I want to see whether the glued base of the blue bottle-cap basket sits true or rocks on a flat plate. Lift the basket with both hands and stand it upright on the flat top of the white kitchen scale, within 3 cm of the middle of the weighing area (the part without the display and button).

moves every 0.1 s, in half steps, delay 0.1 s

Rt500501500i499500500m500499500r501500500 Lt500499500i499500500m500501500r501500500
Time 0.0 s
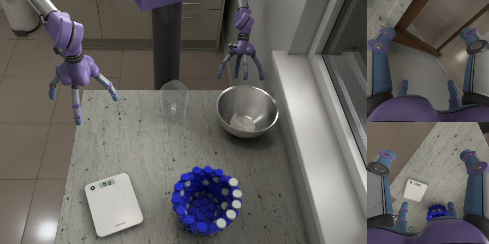C552 R425743466500600500600500501195t500390679i609500679m500609679r391500679 L589834590498573432400495498196t500610679i610500679m500390679r390500679

R499504489499500496500t500512500i488500500m500488500r512500500 L492496499500502500500t500496501i494500502m500506502r506500502
R498508470499502491500 L477490499502504501500t500484504i476500506m500524506r524500506
R494518447498504482500t500510499i489500499m500489499r510500499 L462476494504508499500t500493502i489500503m500511503r511500503
R493524426494506475500t500506499i490500499m500490499r510500499 L452460486507516498500t500484503i476500504m500524504r524500504
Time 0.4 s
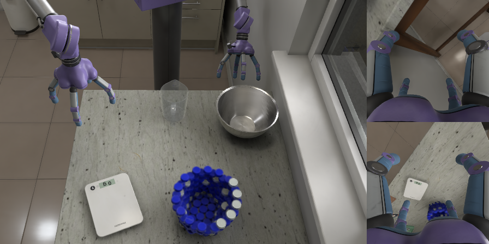C552 R425745461505600499600495500177t500402679i598500679m500598679r402500679 L585832589496574433400495500176t500600682i596500683m500404683r404500683

R493530413491508470500t500505500i489500500m500489500r511500500 L458446469508522496500t500501499i501500499m500499499r499500499
R495534410487508468500t500505500i488500500m500488500r512500500 L474436451506524494500t500492501i488500501m500512501r512500501
R495536414486510468500t500507500i487500500m500487500r513500500 L490432435502522494500t500513497i519500495m500481495r481500495
R491538419482512466500t500508500i488500500m500488500r512500500 L497432427499520496500t500511497i518500495m500482495r482500495
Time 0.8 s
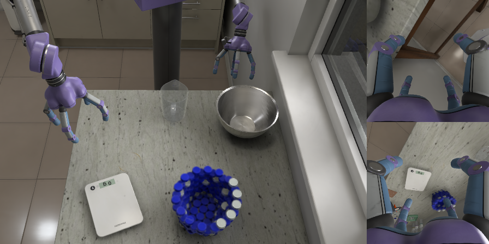C552 R424751443526596493596474496155t500409679i584500679m500584679r416500679 L578820582490577437401499515160t500593682i586500684m500414684r414500684

R491538427480514466500t500509500i490500500m500490500r511500500 L501436422497518497500
R490536435477516467500t500509500i495500500m500495500r505500500 L503438421493518496500t500504499
R489534444476516471500t500509500i497500500m500497500r504500500 L503438423493518496500t500501499
R489534452475518473500t500509500i498500500m500498500 L504436425493516496500
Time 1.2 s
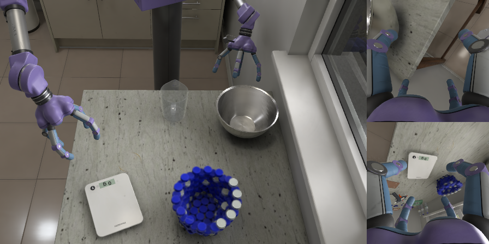C552 R423759428546585477587451492133t500421679i573500679m500573679r427500679 L578807565484575436404504529192t500606679i605500679m500395679r395500679

R488532460475520473500i485500499m500485499r515500499 L505432428494514494500
R487532470473520474500i499500500m500499500r501500500 L504430432492512491500
R487530475472522476500r497500500 L505426434493510489500
R489528477474524477500 L506424437493510489500
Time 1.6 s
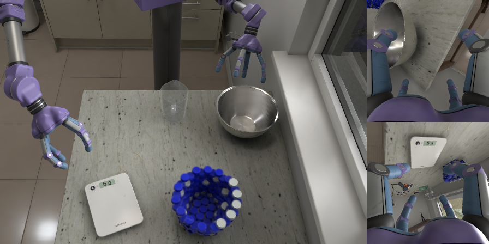C552 R421765420556570456575434491120t500428679i567500679m500567679r433500679 L579792550481573434408511538192t500606679i605500679m500395679r395500679

R492526478474524477500 L509424436493508489500
R496526482475524479500 L510426438494506487500
R496528482475526479500 L513426437492504487500
R498526482477528482500 L516428434491504489500
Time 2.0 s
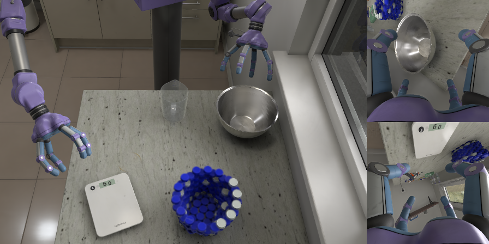C552 R419769415556554437563423491124t500428679i571500679m500571679r429500679 L580777538483572432412519542192t500606679i605500679m500395679r395500679

R499526483479530482500 L515434429492504491500
R502524482480532483500 L515442423492504493500
R504522480480534483500 L513450418491504495500m499495498
R506520481482534485500 L512456413491504495500m500498499
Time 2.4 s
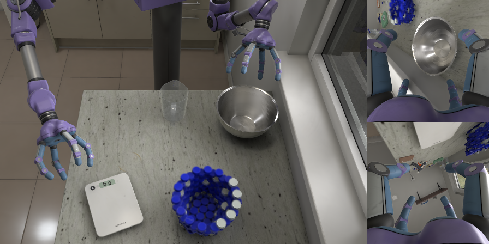C552 R417774410545534417550414491124t500428679i571500679m500571679r429500679 L584762521485568428415529545191t500606679i605500679m500395679r395500679

R509520480485534487500 L510464408492504497500
R510518478488536485500 L506474407492504499500
R509516473490538486500 L507484405494504500500
R511514466494538485500 L505490403495504503500
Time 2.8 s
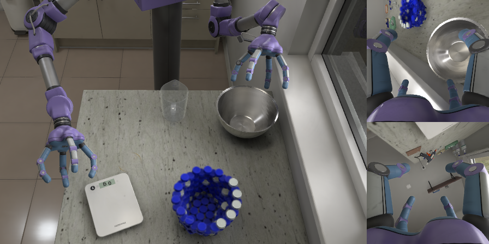C552 R417778405524522406538408489124t500428679i571500679m500571679r428500679 L586755501483565426417532546193t500606678i605500679m500394678r395500679

R515514455503536484500 L503496402495504503500
R520516441513534485500 L499500403
R519516430522530486500 L495504401497502501500
R523516425528524486500 L493508401499502504500
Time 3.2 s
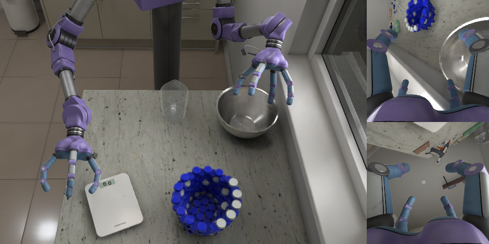C552 R419782394502526403525406475124t500428679i571500679m500571679r428500679 L586753479480563425419532548193t500606678i605500679m500394678r395500679

R522516427530520487500 L492514404501502504500
R522516429532514487500 L489518408501502503500
R519516437534510486500 L485524413501502503500
R517516444534508486500 L481532418503500503500
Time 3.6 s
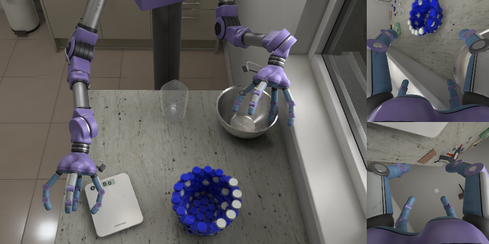C552 R422787379493547412511413453124t500428679i571500679m500571679r428500679 L583756459477564427419529551193t500606678i605500679m500394678r395500679

R513516454534506488500 L479540425505498504500
R511516461532504487500 L476548435507498504500
R508512471530504487500 L475552447507496504500
R506508481522502491500 L482546465505496504500
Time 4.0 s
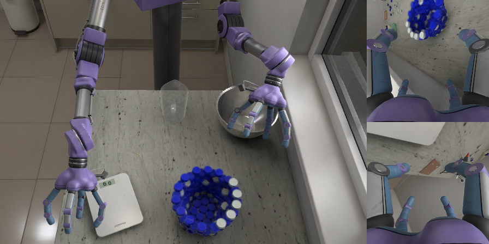C552 R425792370496567426501426433124t500428679i571500679m500571679r428500679 L578764443475567430418524553193t500606678i605500679m500394678r395500679

R505502491515502494500 L490536480505496504500
L496520494
R500500500503500499500 L498508499
hold
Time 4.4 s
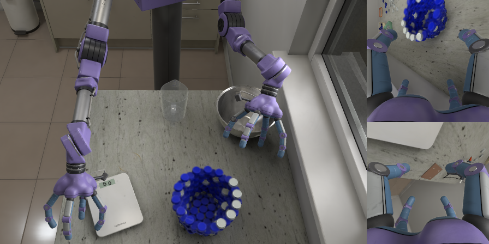C552 R426793369498574432498432426124t500428679i571500679m500571679r428500679 L576770439475569432417521552193t500606678i605500679m500394678r395500679

hold
R503518499
R505538497
R515552505
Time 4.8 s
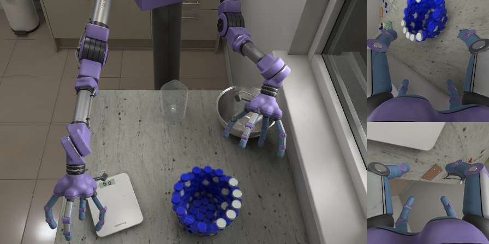C552 R426794369498574432498432426124t500428679i571500679m500571679r428500679 L576770440475568432417521552193t500606678i605500679m500394678r395500679

R527552515
R531534521
R534514524
R540504530
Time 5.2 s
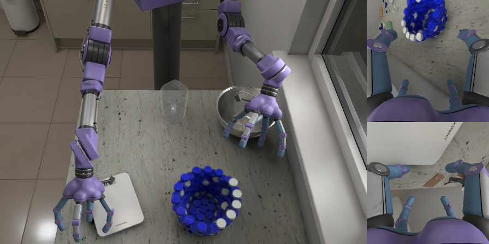C552 R431803372498574432498432426122t500430679i571500679m500571679r428500679 L576771440475568432417521552193t500606678i605500679m500394678r395500679

R549504536
R556504540t500497500
R560504541
R561504544t500496500
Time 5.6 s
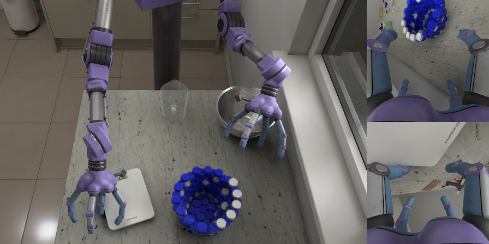C552 R442803379498574432498432426121t500431679i571500679m500571679r428500679 L576770440475568431417521552193t500606678i605500679m500394678r395500679

R561504544t500495500
R563504544
R563504544t500495501
R563504544t500495501
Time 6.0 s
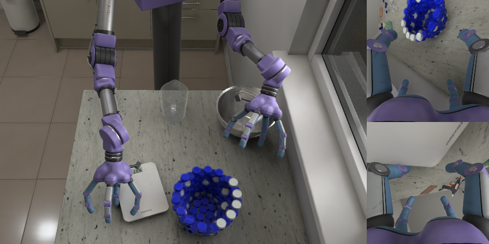C552 R453803387498574432499432426122t500430678i571500679m500571679r428500679 L576770440475568431417521552193t500606678i605500679m500394678r395500679

R561504544
R563504544t500495500
R561504544
R562504542
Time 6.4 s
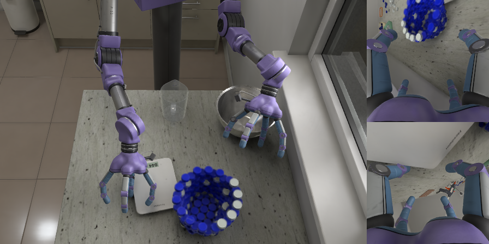C552 R467803398498574432499432426123t500428679i571500679m500571679r428500679 L576770440475568431417521551193t500606678i605500679m500394678r395500679

R557504538
R538498525
R516486510
R501460498
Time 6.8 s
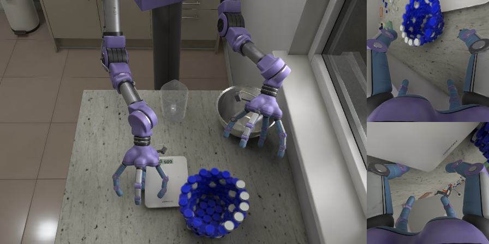C552 R476803404498574432499432426126t500426679i571500679m500571679r428500679 L576770440475568431417521551193t500606678i605500679m500394678r395500679

R494434494
R491434495t500502499
R493452496t500504500
R497474497
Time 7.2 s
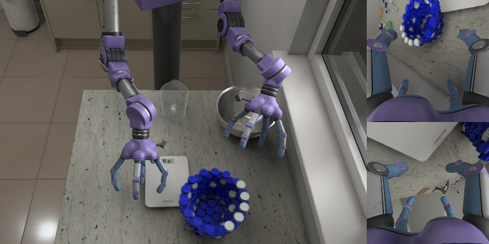C552 R475792404498574432498432426127t500425679i571500679m500571679r428500679 L576770440475568431417521551193t500606678i605500679m500394678r395500679

hold
hold
R488488492503502499500t500494500i506500500m500506500r494500500
R480474483504506495500t500482500i518500500m500518500r482500500
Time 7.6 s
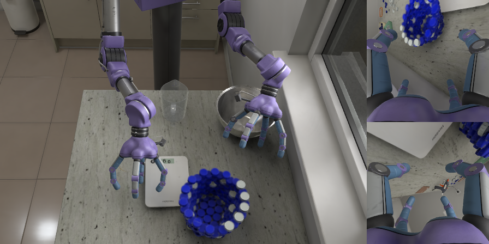C552 R474789403498574433498433426124t500428679i572500679m500572679r428500679 L576770440475568431417521551193t500606678i605500679m500394678r395500679

R495458471507510485500t500475500i529500500m500529500r471500500
R518450466512510477500t500477500i527500500m500527500r473500500
R547452474519508475500t500485499
R570462488525504475500t500490499
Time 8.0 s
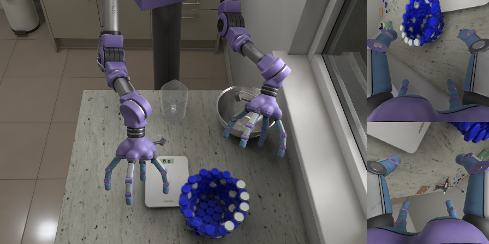C552 R474781398502577437487437423177t500403679i599500679m500599679r401500679 L576770440475568431417521551193t500606678i605500679m500394678r395500679

R587466500527500475500i502500500
R589468507527498475500t500498500
R587468512525498475500t500501500
R578466513525498477500
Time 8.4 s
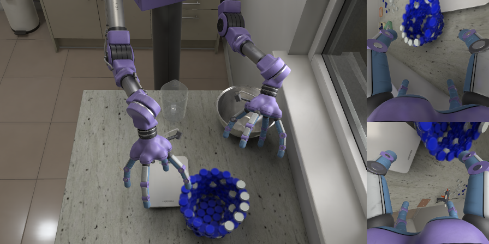C552 R492774398516586452476457413193t500393679i606500679m500605679r394500679 L576771440475568431417521551193t500606678i605500679m500394678r395500679

R557470513520498484500
R535478510515498488500
R515490505
hold
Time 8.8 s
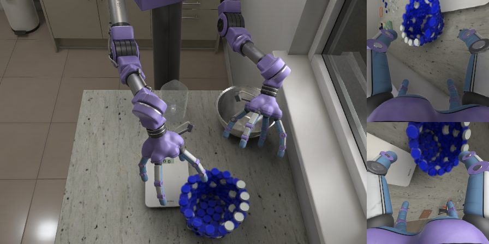C552 R505768401529590466472474408192t500394679i606500679m500605679r394500679 L576770440475568431417521551193t500606678i605500679m500394678r395500679

hold
R506518496501500498500t500512500i489500500m500488500r512500500
R512542489501498498500
R518572485t500510500i489500500m500489500r511500500
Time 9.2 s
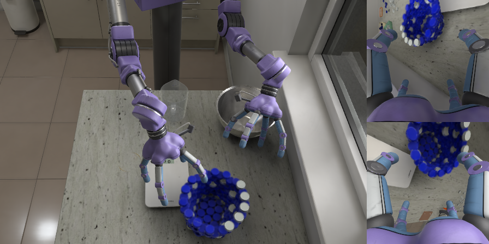C552 R506770400530590467472475407177t500401679i599500679m500598679r402500679 L576770440475568431417521551193t500606678i605500679m500394678r395500679

R524588485t500505500i489500500m500489500r511500500
R533592490t500504500i489500500m500489500r511500500
R540580494t500505500i489500500m500489500r511500500
R540554499t500507500i489500500m500489500r511500500
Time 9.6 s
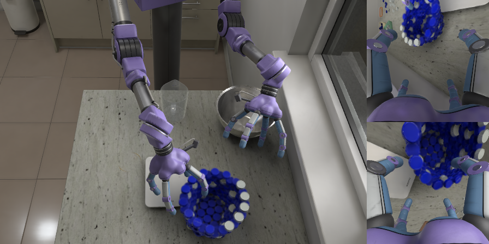C552 R512788398530590468473476407155t500410679i586500679m500584679r415500679 L576771440475568431417521551193t500606678i605500679m500394678r395500679

R534528501t500508500i489500500m500489500r511500500
R518510502t500509500i489500500m500489500r511500500
R508502501t500509500i489500500m500501500r512500500
Rt500497500i488500500r512500500
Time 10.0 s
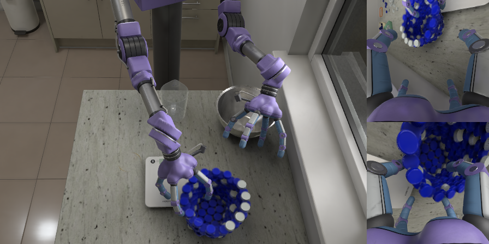C552 R518793398530589467472475407138t500419679i572500679m500576679r429500679 L576770440475568431417521551193t500606678i605500679m500394678r395500679

Ri488500500r512500500
Ri488500500r512500500
Ri487500500r512500500
Rt500499500i487500500r513500500
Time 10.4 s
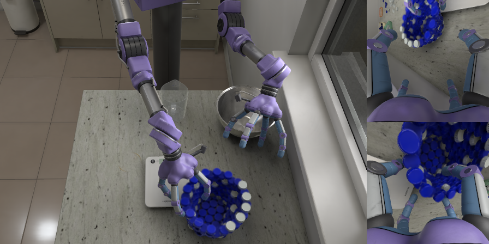C552 R518794398530589467472475407144t500415679i558500679m500578679r443500679 L576770440475568431417521551193t500606678i605500679m500394678r395500679

Ri487500500r513500500
Ri487500500r513500500
Ri487500500r513500500
Ri486500500r513500500
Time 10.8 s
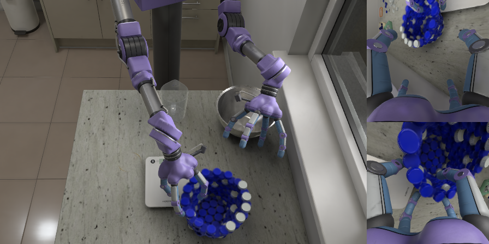C552 R518794398530589467472475407144t500414679i542500680m500578679r459500679 L576770440475568431417521551193t500606678i605500679m500394678r395500679

Ri486500500r513500500
Ri486500499r514500499
Ri486500499r514500499
Rt500510500i495500497m500493500r505500497
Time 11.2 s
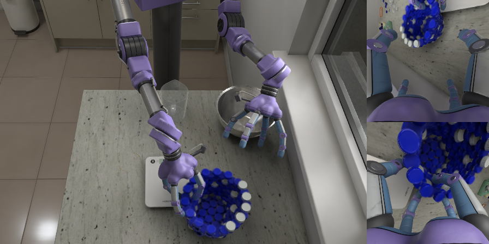C552 R518794398530589467472475407144t500414679i528500680m500578679r473500680 L576770440475568431417521551193t500606678i605500679m500394678r395500679

Rt500518500i489500493m500482499r511500493
Rt500523499i482500488m500474497r518500488
Rt500518498i481501488m500475496r519501488
Rm501477497r517502490
